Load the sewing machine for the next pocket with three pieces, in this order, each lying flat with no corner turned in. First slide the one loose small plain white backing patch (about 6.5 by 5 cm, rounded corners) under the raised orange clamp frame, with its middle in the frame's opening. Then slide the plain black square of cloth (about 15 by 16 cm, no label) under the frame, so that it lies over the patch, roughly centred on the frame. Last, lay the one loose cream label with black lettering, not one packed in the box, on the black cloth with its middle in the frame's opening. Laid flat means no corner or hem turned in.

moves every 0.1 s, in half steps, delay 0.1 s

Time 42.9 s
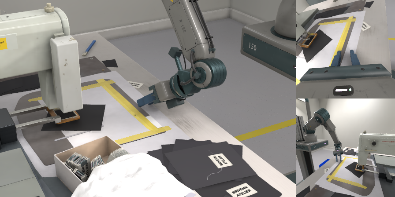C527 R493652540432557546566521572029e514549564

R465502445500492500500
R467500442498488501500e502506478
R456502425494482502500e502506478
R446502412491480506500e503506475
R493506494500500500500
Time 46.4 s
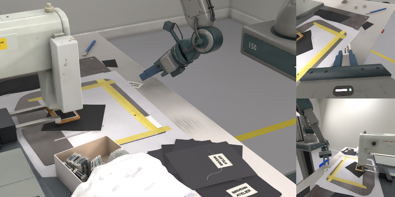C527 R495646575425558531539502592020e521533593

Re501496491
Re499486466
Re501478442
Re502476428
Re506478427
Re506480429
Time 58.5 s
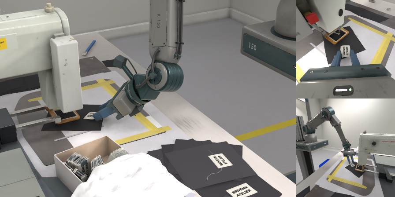C527 R465651526426559531531490595029e520540549

R481504518485464506500
R477504513491470504500
R472502507494476502500
R470500501498478501500
R468502500500480500500
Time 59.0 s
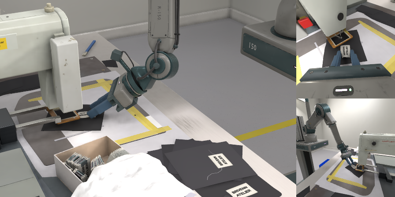C527 R459652529419558505506500600029e519537560

R471500498500482500500
R477500496500486500500
R487500499
R496500500500496500500
hold
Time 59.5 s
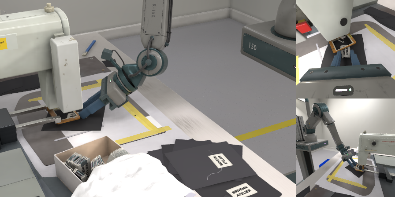C527 R454652529419558495493499600029e518537565

hold
R500500500500502500513
R500502500
hold
R499502492
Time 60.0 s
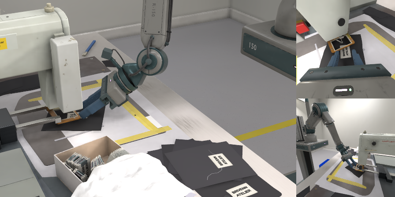C527 R454652530419558496494499600041e518537565

hold
R501502491
Re498504505
hold
R499502492
hold
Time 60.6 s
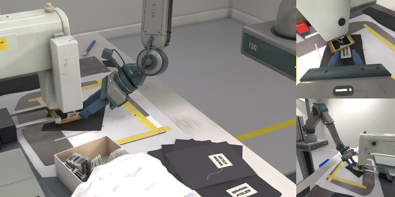C527 R454652530419558496494499600041e518538566

hold
R510492494
R523484493
R535478495
R533482502
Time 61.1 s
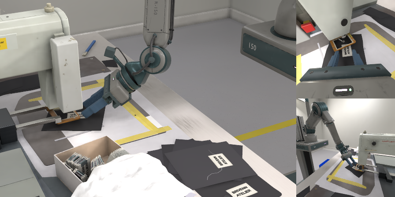C527 R457650529419558495494499600042e519536566

R520488503
R508496503
hold
hold
R498506505
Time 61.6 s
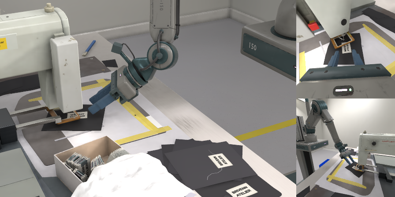C527 R461648530419558495494499600042e520533566

R495512510
R493518516
R494520511
R494518507
R494516502
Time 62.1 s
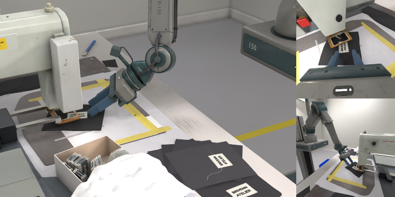C527 R459652532419558495494499600042e518536568

hold
hold
R497506497
R493506494
R488506492
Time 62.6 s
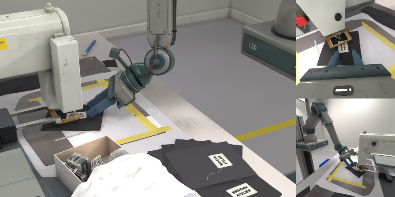C527 R458652532419558495494500600042e518537568

R487504490
R487504490
R489504489499498498500
hold
hold
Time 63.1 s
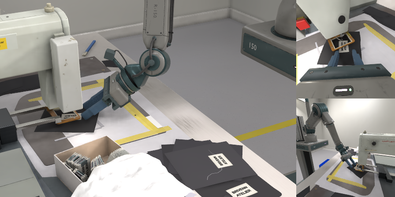C527 R455652530419558495493499600042e518538566

hold
R500496500
R504486499
R520474501
R537468501
R537472502
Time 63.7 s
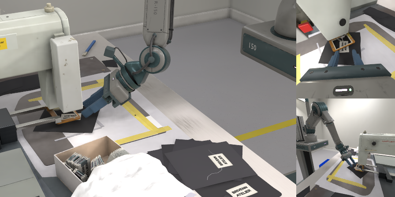C527 R457650530419559494493500600042e519535566

R527482502
R513492501
hold
R502500499
hold
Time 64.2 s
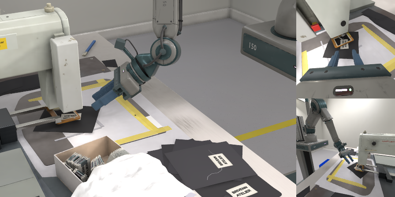C527 R463646530419559494493500600042e521530567

R501498502500502500538
R508488503500504500500
R519476505500508500500
R537454511500512500500e523458499
R550438517500518500500
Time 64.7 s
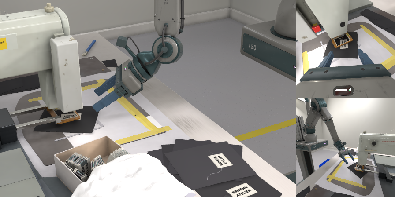C527 R464643531419559497496500600080e522528566

R555428519500520500500
R554432517500520500500
R544446513500516500500
R528464511500512500500
R513482506
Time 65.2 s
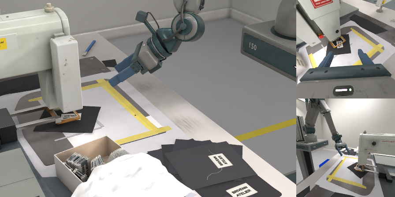C527 R478626535420559510512500599080e534511564

hold
hold
hold
hold
hold
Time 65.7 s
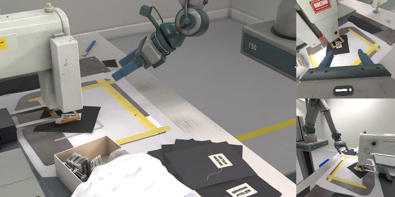C527 R479625536420559511514500599080e535510564

hold
hold
hold
hold
hold
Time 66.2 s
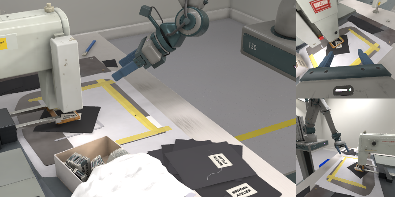C527 R479625536420559511514500599080e535510564

done
